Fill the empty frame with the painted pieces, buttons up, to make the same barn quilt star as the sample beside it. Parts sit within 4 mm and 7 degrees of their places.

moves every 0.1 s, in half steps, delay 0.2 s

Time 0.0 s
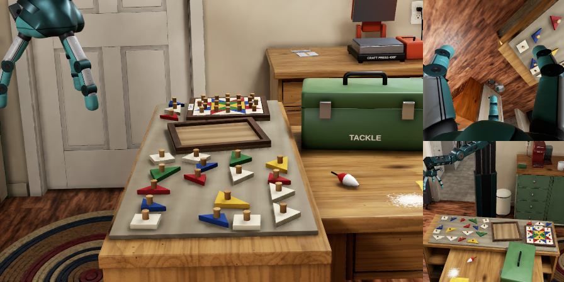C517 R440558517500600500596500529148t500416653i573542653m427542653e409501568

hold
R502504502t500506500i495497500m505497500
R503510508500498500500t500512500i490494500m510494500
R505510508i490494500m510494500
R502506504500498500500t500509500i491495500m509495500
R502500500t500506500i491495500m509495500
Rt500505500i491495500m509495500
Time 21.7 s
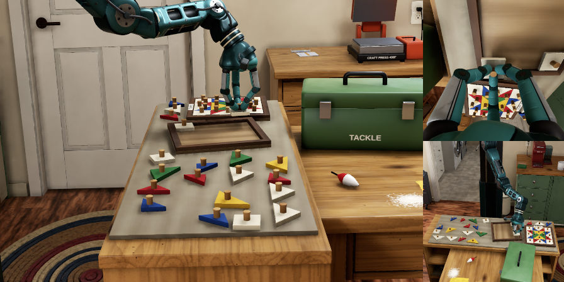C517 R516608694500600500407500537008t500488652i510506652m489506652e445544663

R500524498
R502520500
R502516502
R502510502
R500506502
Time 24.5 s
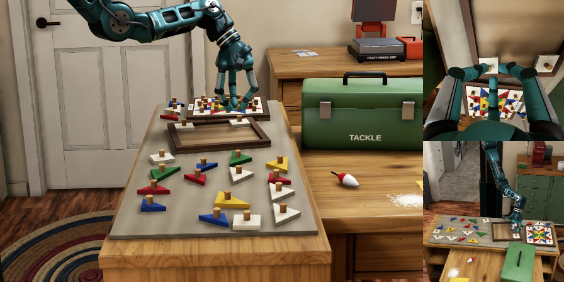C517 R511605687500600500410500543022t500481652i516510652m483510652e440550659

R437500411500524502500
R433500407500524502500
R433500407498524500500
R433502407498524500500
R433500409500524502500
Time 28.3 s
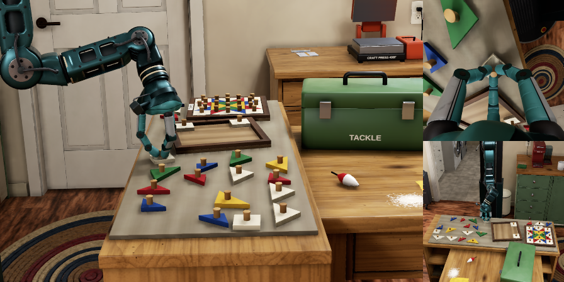C517 R470616630500600500446500584008t500488652i511506652m489506652e396567631

R533452547500512500500
R551468570500518502500
R562486583500522502500
R555500574500520500500
R540508557500514500500
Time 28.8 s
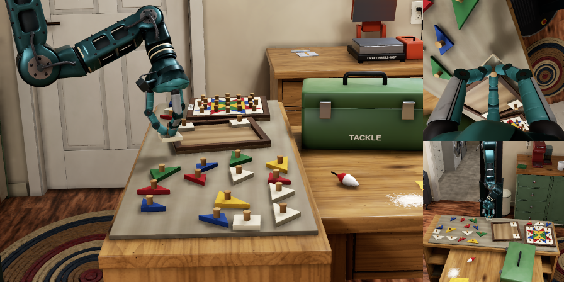C517 R478605642500600500455500589008t500488652i511506652m489506652e412565637

R523508534500508500500
R513506517502504500500
R504502506
R502500502
hold
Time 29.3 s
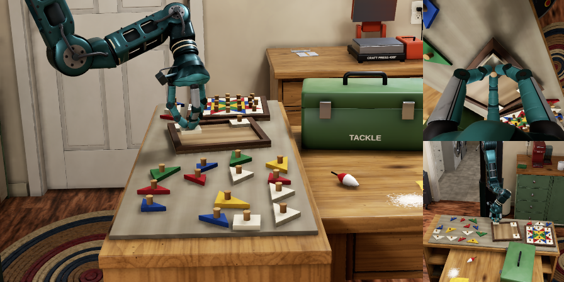C517 R486607653500600500464500593008t500488652i511506652m489506652e421562642

hold
hold
hold
R500512498500498500500
R500524498500494500500
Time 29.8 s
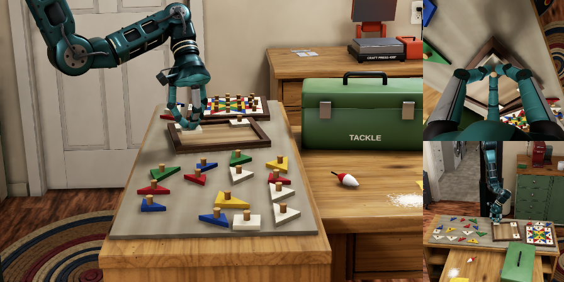C517 R486607653500600500464500593008t500488652i511506652m489506652e421562642

R500530498
R500526500
R498520500
R498516498
R498512498
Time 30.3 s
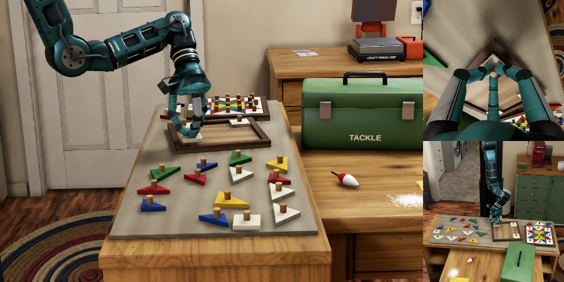C517 R486613653500600500462500592008t500488652i511506652m489506652e420563641

R498506498
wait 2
Rt500504498i495497497m505497497
Rt500501499i498499499m502499499
Rt500499500i501500500m499500500
Rt500499500i501501500m499501500
Rt500498500i502501500m498501500
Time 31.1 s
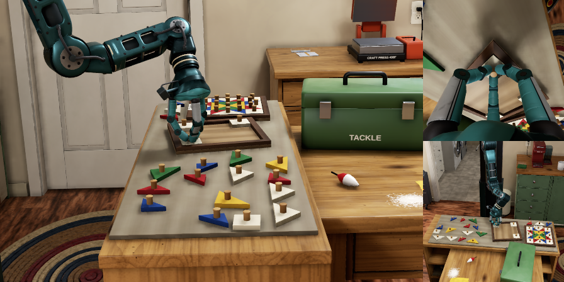C517 R485615652500600500462500592010t500487652i511507652m488507652e419563641

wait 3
Rt500499500
hold
Ri501500500
Rt500497500i503502500m498501500
R500498500t500496500i504502500m497502500
R500492500
R500480500
R502466498
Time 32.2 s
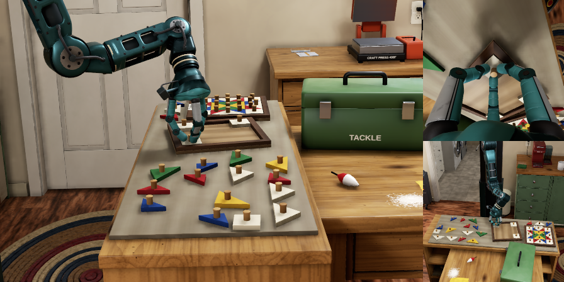C517 R485615652500600500462500592019t500482652i516509652m485509652e419563641

R505458488500508500500
R512458475500518500500
R519474461500526500500
R526490450500532500500
R529500440500536502500
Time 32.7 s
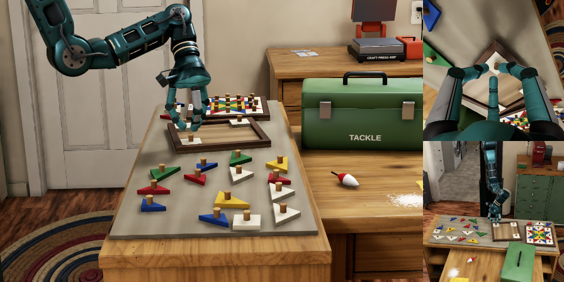C517 R487606649500600500470500595022t500481652i517510652m483510652e423562641

R531500434498536502500
R533500432498536500500
R533500432500536500500
R533500432500536500500
R533500432498536500500
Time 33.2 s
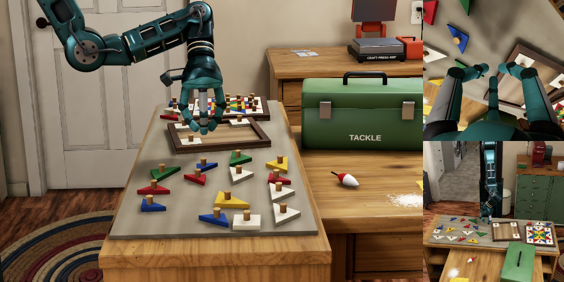C517 R495605632500600500502500600022t500481652i517510652m483510652e433558637

R533500432498536500500
R533498432500536500500
R533498432500536498500
R533500432498536498500
R529504440498534500500
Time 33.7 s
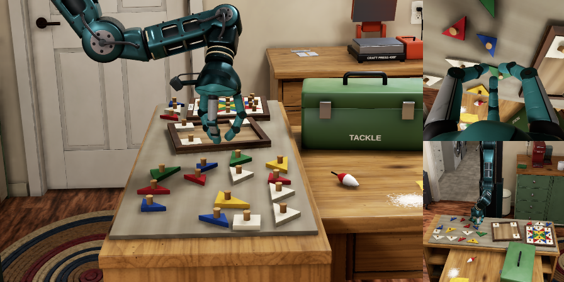C517 R504605614499600501535500594022t500481652i517510652m483510652e446551630

R524504450500530500500
R519506459500526500500
R514506471500520500500
R509504483498512500500
R505502490
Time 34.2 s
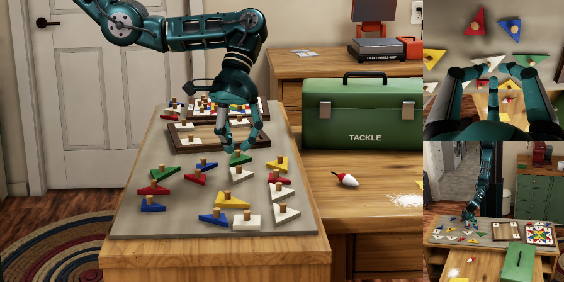C517 R511607600500600500560500580022t500481652i517510652m483510652e457541622

hold
hold
hold
hold
hold
R500514500
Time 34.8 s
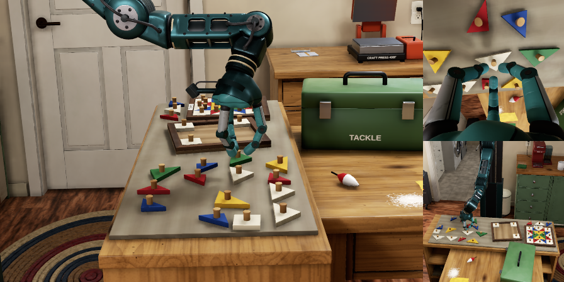C517 R512607598500600499563501578022t500481652i517510652m483510652e458540622

R500530502
R502536502
R502532502t500502500i498499500m502499500
R500526500t500504500i496498500m504498500
R500518500
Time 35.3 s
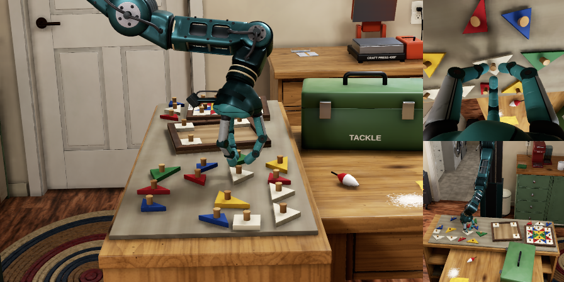C517 R512614599499600499563501578021t500481652i517510652m484509652e460538622

R500512500t500504500i496498500m504497500
R500508500t500504500i496497500m504497500
Rt500504500i496497500m504497500
Rt500502501i495497500m505497500
Rt500502499i496498498m504498498
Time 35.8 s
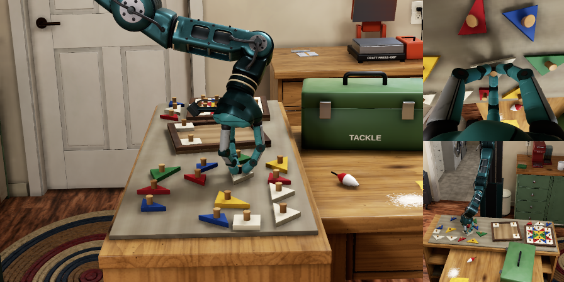C517 R512617598500600499563501578010t500487652i512507653m489507653e462536621

Rt500505497i492496495m508496495
Rt500506496
hold
hold
hold
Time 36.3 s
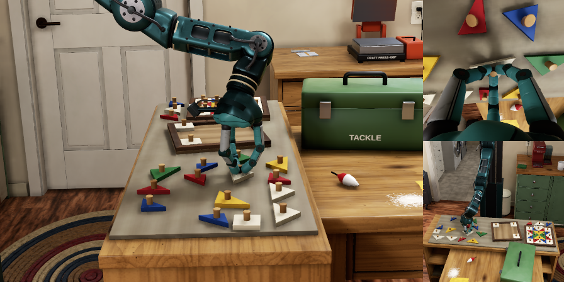C517 R512617598500600499563501578008t500487652i511506652m490506652e462536621

R500478500
R502458502
R507452511502506498500
R516456521502514496500
R531464536501522490500
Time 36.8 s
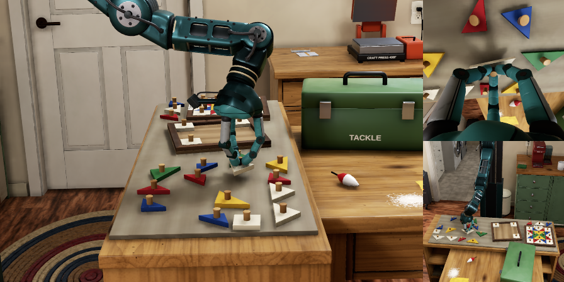C517 R513610599500600500564500577008t500487652i511506652m490506652e460539622

R546472550499528486500
R553482566500532480500
R554488578502536476500
R547492590508538477500
R541492595511538481500
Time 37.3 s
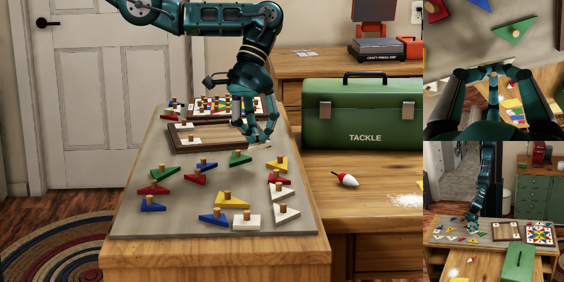C517 R525604614515599498581489558008t500487652i511506652m490506652e465533628

R525496598513538487500
R512496599515536491500
R500498602516536497500
R492498602516536499500
R486500603516536501500
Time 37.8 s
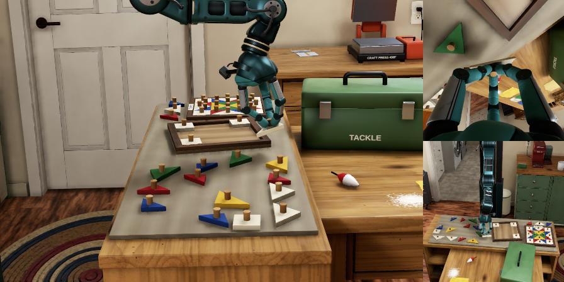C517 R531602641526597502593474525008t500487652i511506652m490506652e468529638

R482502601516534503500
R480500601516534505500
R474500598515536507500
R457504589511536515500
R438508578504534522500
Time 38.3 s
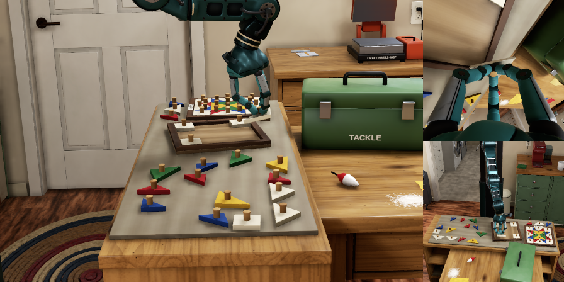C517 R526602668524597507597477490008t500487652i511506652m490506652e466529647

R426512571500536528500
R425514564498536526500
R430514555496534522500
R436514545497532516500
R451510532497526508500
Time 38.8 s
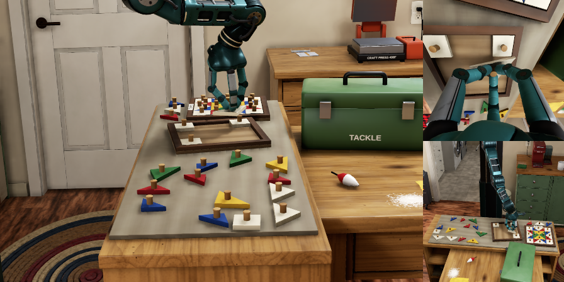C517 R507605687504600502591497459008t500487652i511506652m490506652e460533655

R464506523500520504500
R477502514500512502500
R487502507500506500500
R496500504
hold
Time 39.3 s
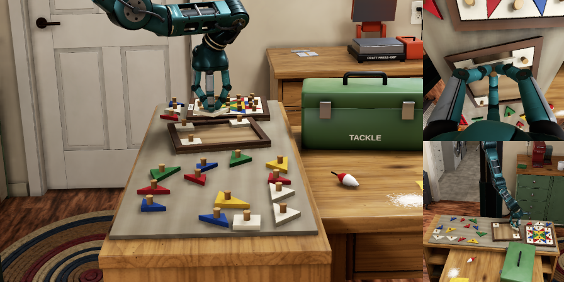C517 R498607693500600500583500445008t500487652i511506652m490506652e453541656

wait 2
R500500498
hold
Ri494495496m506495496
R500500500500502500500i494495496m506495496
Ri494495496m506495496
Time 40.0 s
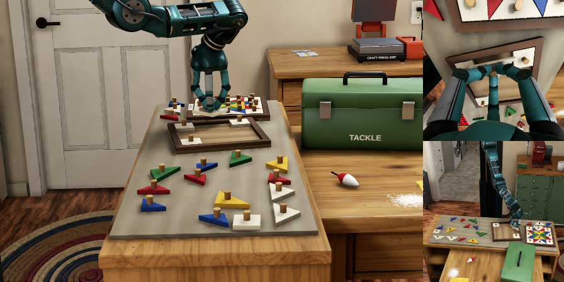C517 R498607693500600500583500444008t500487652i511506652m490506652e453541656

Ri494495496m506495496
R500502500i494495496m506495496
R500512500i494495497m506495497
R500524500500502500500i494495497m506495497
R500528500i494495497m506495497
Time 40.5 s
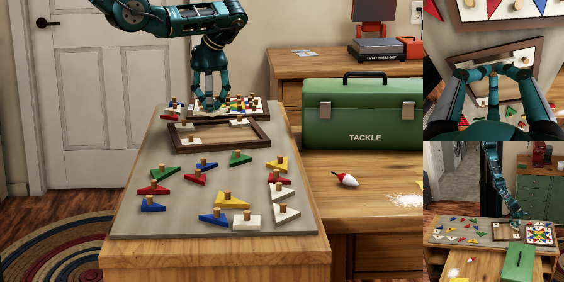C517 R498607693500600500583500444008t500488652i511506652m490506652e453541656

R500526500i494495496m506495496
R500520502i494495496m506495496
R500514502i494495496m506495496
R500510502i494495497m506495497
R500506502i494495497m506495497
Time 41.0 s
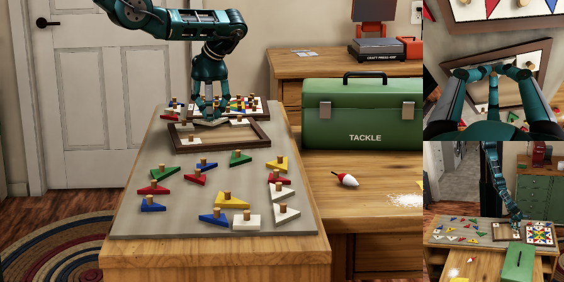C517 R498614693500600500582500443008t500488652i511506652m490506652e454540657

Ri494495497m506495497
R500502500i494495496m506495496
Ri494495496m506495496
R500500500i494495496m506495496
Rt500503498i496496497m504496497
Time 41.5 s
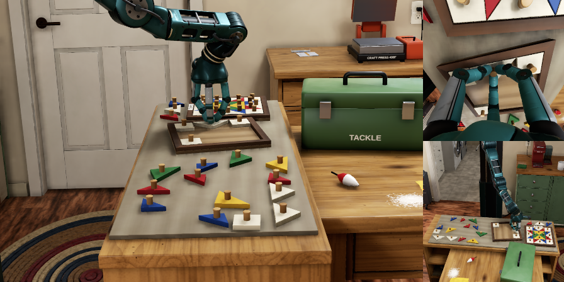C517 R498615693500600500582500443008t500488652i511506652m490506652e454539657

Rt500501499i499499499m502499499
Rt500499500i501500500m499500500
Rt500499500i501501500m499501500
Rt500499500i501501500m499501500
Rt500499500
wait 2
R500496500t500497500i503502500m496502500
R500492500m495503500
R500480500m497502500
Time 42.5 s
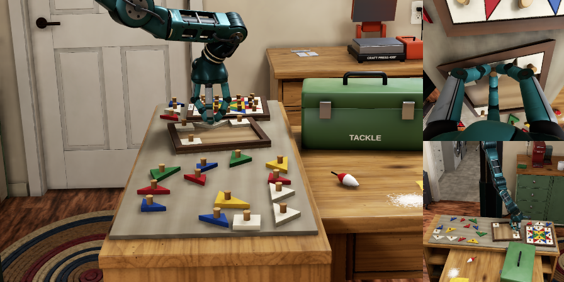C517 R498615693500600500582500443013t500485652i513507652m488507652e454539657

R498466502t500498500i502501500m498501500
R487458513500498500500
R472458528500494500500
R456474545500490500500t500499501
R443490560500488500500
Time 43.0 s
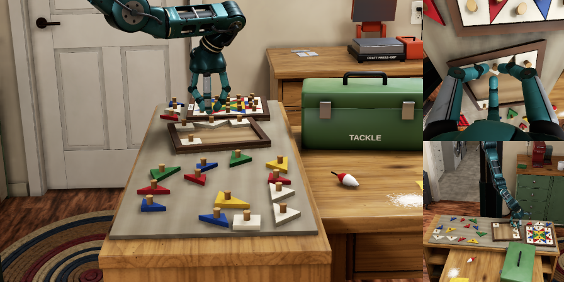C517 R495606696500600500583500444020t500481652i516509652m484509652e450543657

R432500571500488502500i501500501
R430500577500488502500
R434502571500488500500
R443504560500488500500
R456506545502490500500
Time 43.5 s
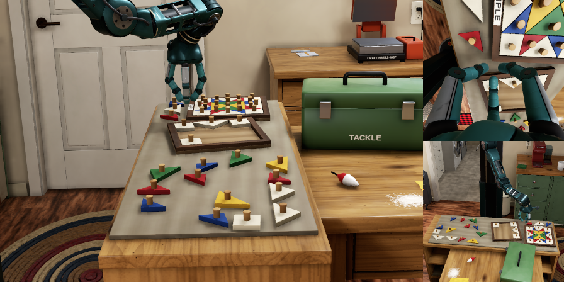C517 R478605714500600500589500454022t500481653i517510653m484509652e442545666

R467508534502492500500
R480506521
R491504511
R496502504
hold
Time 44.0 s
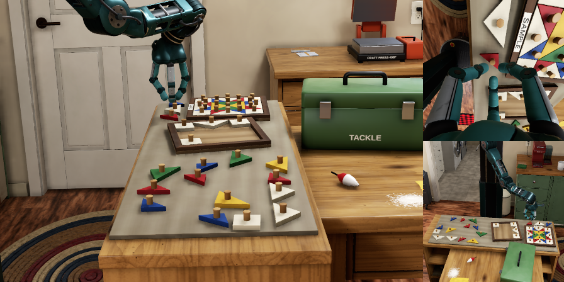C517 R470607722501600500591500459022t500481653i517510653m484509652e438545670

hold
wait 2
R500516500
R500530500
R500536500
R500532500t500503500i497498500m501499501
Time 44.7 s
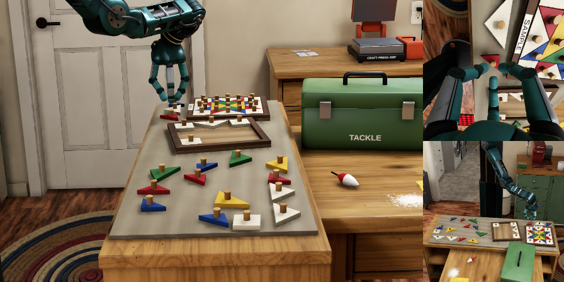C517 R470609722500600500591500459022t500481653i517510653m484509652e438545670

R500526500t500506500i495497500m503498501
R500520500
R500512500t500506500i494497500m505497500
R500506500t500506500i494497500m505497500
Rt500506499i494497499m506497499
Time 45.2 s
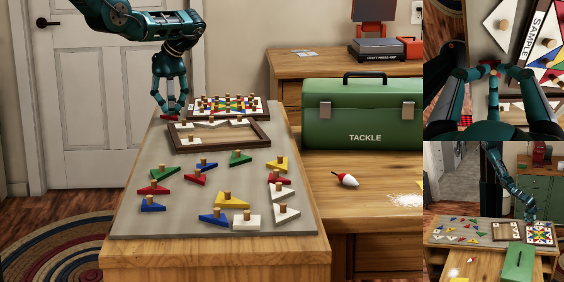C517 R470616722500600500591500459013t500486653i513507653m486508653e439544671

Rt500503498i496498497m504498497
Rt500505496i492495494m508495494
Rt500506496i491495494m509495494
hold
Ri492496496m508495496
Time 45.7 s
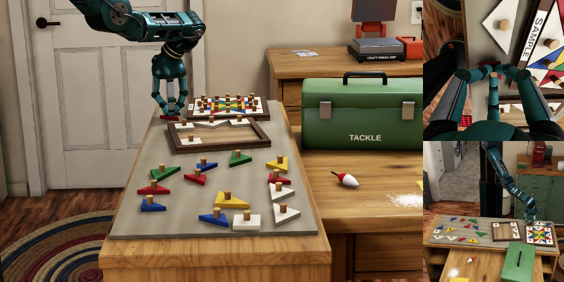C517 R470617722500600500591500459008t500489652i510506652m488507652e439544671

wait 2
R500478500
R502458498
R506448494500508502500
R511452489500520502500
R517466481500528500500
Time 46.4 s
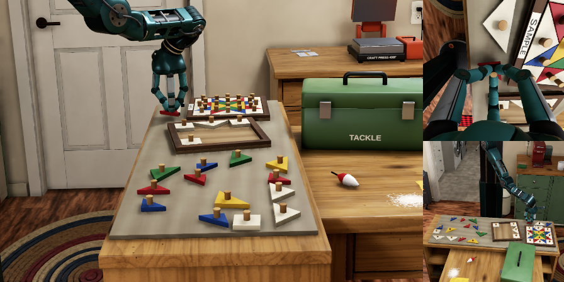C517 R470611722500600500591500459008t500489652i510506652m488507652e439545669

R524484476500534500500
R528496474500538500500
R532500472500538500500
R532502470500538500500
R532500472500538500500
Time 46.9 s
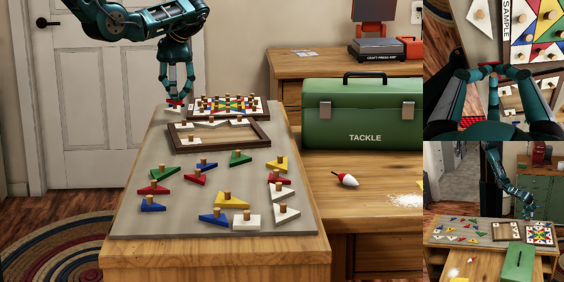C517 R476605717500600501575500434008t500489652i510506652m488507652e438549663

R532500470500538500500
R532500470500538500500
R532500470500538500500
R532500470498538500500
R532500470498538500500
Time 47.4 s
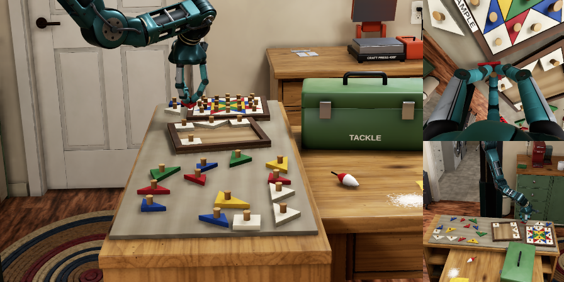C517 R485605709500600501548501412008t500489652i510506652m488507652e438551657

R532500472500538498500
R532500472500538498500
R532500470500538500500
R530500470500538500500
R532500470500538498500
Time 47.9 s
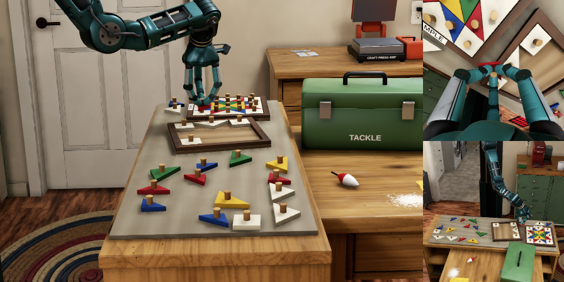C517 R494605701500600500514500401008t500489652i510506652m488507652e438553652

R532502470500538498500
R532504470500538500500
R528506474500536500500
R526506478500534500500
R519506483500528500500
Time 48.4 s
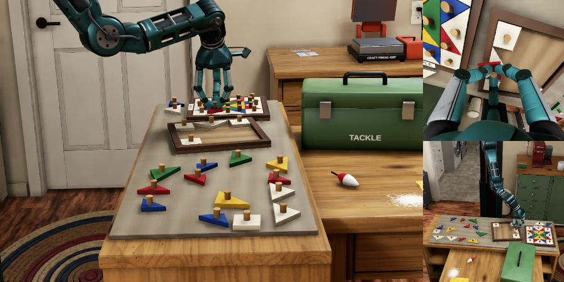C517 R502606693500600500479500402008t500489652i510506652m488507652e438554649

R513504489500520498500
R509502493498512498500
R504502496
hold
hold
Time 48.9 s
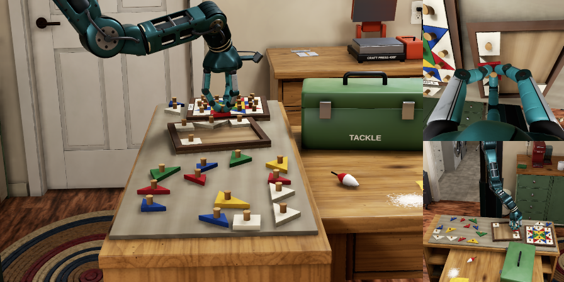C517 R506607690500600500460500408008t500489652i510506652m488507652e438554648

hold
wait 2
R500512500500506500500
R502524500502512500500
R500528500
R500524500500504500500
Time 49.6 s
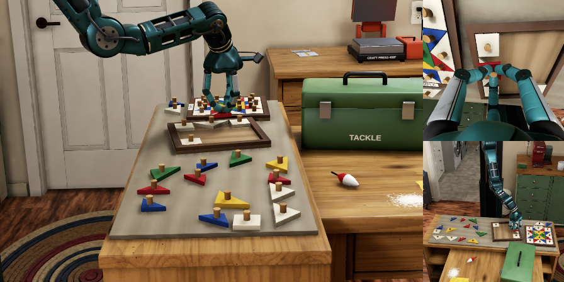C517 R506609690500600500457500410008t500489652i510506652m488507652e438554648

R500520502
R502516504
R500512504
R500506504
R500502502
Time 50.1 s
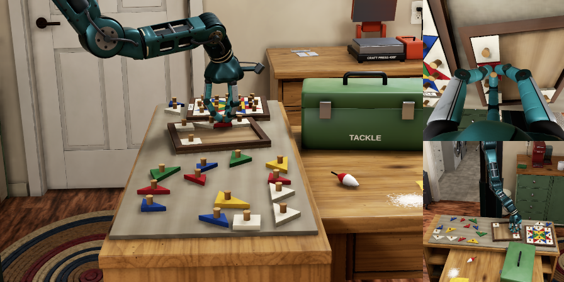C517 R507615690500600500455500411008t500489652i510506652m488507652e438554648

hold
Ri493496496m507494496
hold
Rt500504498i494497497m505496497
Rt500501499i498499499m502499499
Rt500499500i501500500m499500500
Rt500499500i501501500m499501500
Rt500498500i502501500m498501500
Rt500498500i502501500
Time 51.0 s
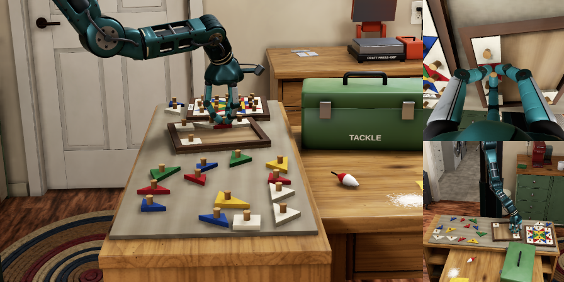C517 R507615691500600500455500411010t500487652i511506653m487507653e438554649

hold
Ri502501500
Rt500499500
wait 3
R500498500t500496500i503502500m497502500
R500492500
R500480500m498501500
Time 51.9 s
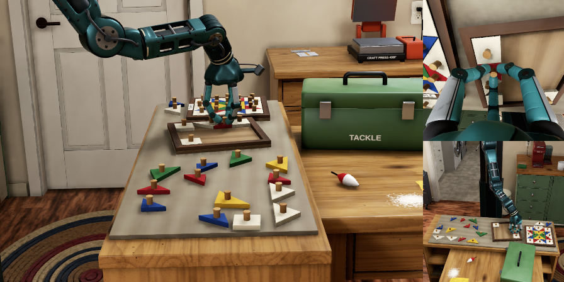C517 R507615691500600500455500411016t500484652i514508653m486508653e438554649

R500468502
R493458515
R484456531500496502500
R472466550500494502500
R467476566500494500500
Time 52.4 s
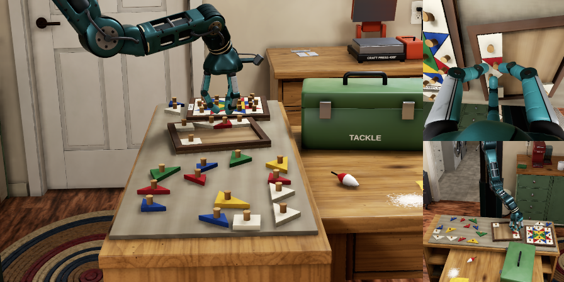C517 R505606694500600500456500410022t500481652i517510653m483510653e438554650

R460470577500494500500
R457456585500492500500
R455450587500492500500
R453450587500494500500
R455448587500494500500
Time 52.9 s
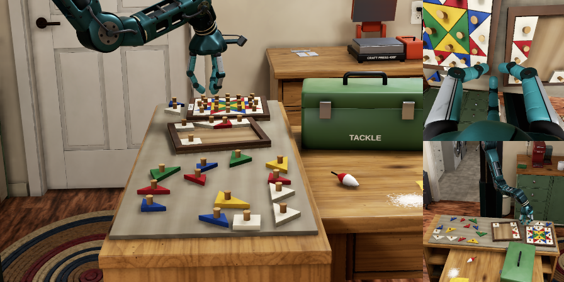C517 R494597714500600500462500408022t500481652i517510653m483510653e436552659

R455448587500492500500
R455450587500492502500
R453450589500492502500
R453448587500492500500
R455450585500494500500
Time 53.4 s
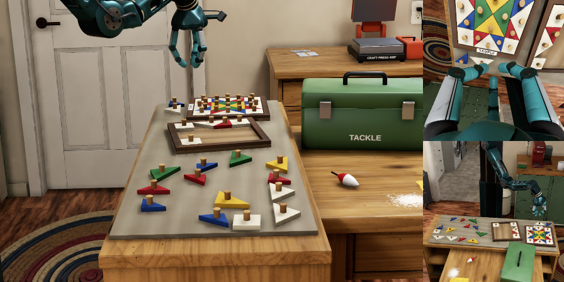C517 R482583738499600500468499405022t500481652i517510653m483510653e435545674

R460454577500494500500
R467462566502494500500
R474470550502494500500
R481478535
R488486521500498500500
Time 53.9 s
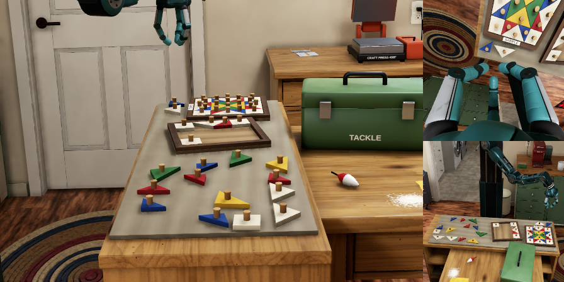C517 R472572757500600500473500404022t500481652i517510653m483510653e434534687

R493492512
R498496506
hold
hold
hold
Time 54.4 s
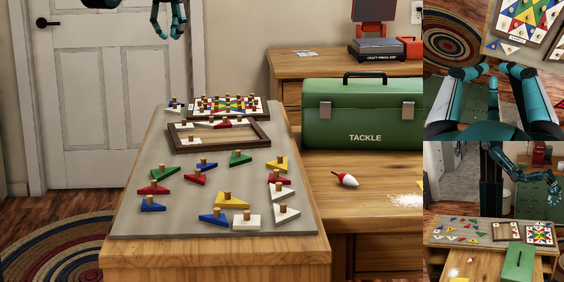C517 R470570760500600500474499403022t500481652i517510653m483510653e433532690

R500504498
R500512498e500514498
R500524500e500528500
R500538500e500540500
R500548500e500544500
R500554500e498546498
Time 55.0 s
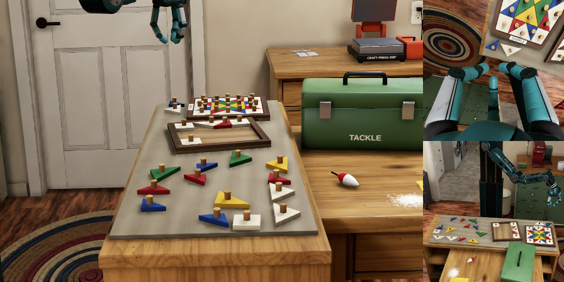C517 R470575760500600500474500403022t500481652i517510653m483510653e433537690

R500550500e498544498
R500542500e500542500
R500542500e500544500
R500542500e500544500
R500542500e500544500
